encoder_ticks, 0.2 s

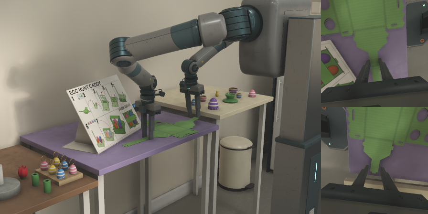R joints 81 24 -118 97 -105 69 -11, 557 -153 52, -1 -16 -99, 100 0 -1, 46. L joints 75 33 -114 96 -109 60 -20, 559 192 12, 0 0 -100, -100 0 0, 33. Torso joints 844. Base. Camera -778 1526 661, 66 -70 -26, -73 -69 0
2973,2326,707,3155,851,2835,1928,46,2900,2429,753,3142,813,2735,1825,33,844,0,0,2048

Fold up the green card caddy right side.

2901,2487,776,3166,901,2605,1735,46,2899,2429,753,3141,813,2733,1824,27,844,0,0,2048
